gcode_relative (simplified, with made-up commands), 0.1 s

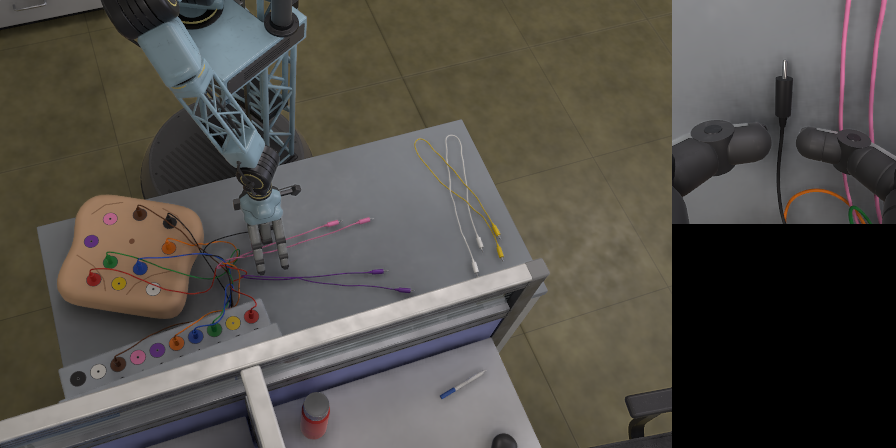R 300 484 25, 1 2 -100, 52 85 2, 16, tips 0 -21 158, 30 124 157, 0 18 160, -30 125 156. Base. Camera 952 1186 1811, -39 -28 -88, -67 74 6

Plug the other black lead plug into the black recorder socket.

G91 G1 X-2.9 Y2.1 Z-2.3 A0.0 B0.0 C0.0 S15.9
